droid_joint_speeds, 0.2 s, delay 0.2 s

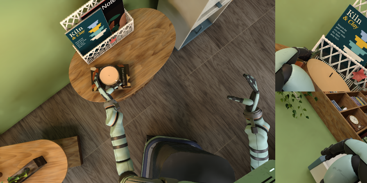R joints 12 16 -11 129 44 -12 53, 506 -93 280, 43 90 9, 82 -43 38, 81, tips 13 -10 103, 18 89 104, 3 90 105. L joints 5 6 23 102 -17 -5 118, 522 434 77, 96 -26 -10, -26 -97 0, 81, tips 13 24 96, 17 -104 95, 3 -103 98. Torso joints 95. Camera 351 281 1047, 12 1 -99, 11 -99 0

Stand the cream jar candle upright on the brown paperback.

[0.00, 0.00, 0.00, 0.00, 0.00, 0.00, 0.00, 0.00, 0.000, 0.000, 0.000, 0.000, 0.000, 0.000, 0.000, 0.000, 0.000, -0.40, 0.12, -0.03, 0.43, 0.23, -0.13, 0.10, 0.00, 0.000, 0.000, 0.000, 0.000, 0.000, 0.000, 0.000, 0.000, 0.000, 0.000]
